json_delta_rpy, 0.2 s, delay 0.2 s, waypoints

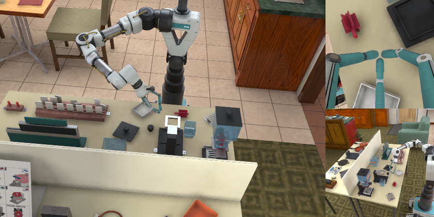R 480 -62 83, 2 58 -82, 63 -64 -44, 6, tips 0 -9 199, 9 5 199, -8 5 199. Camera 1705 33 1357, -70 -4 -71, -12 99 6

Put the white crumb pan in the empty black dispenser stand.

{"arm": {"position": {"x": -16.7, "y": -57.2, "z": -4.7}, "rotation": {"roll": 0.0, "pitch": 0.0, "yaw": 15.9}, "grip": 0.11, "thumb": {"thumb_x": 0.0, "thumb_y": -6.9, "thumb_z": 0.1}, "index": {"index_x": 4.9, "index_y": 2.7, "index_z": 0.3}, "middle": {"middle_x": -6.1, "middle_y": 3.4, "middle_z": 0.3}}}
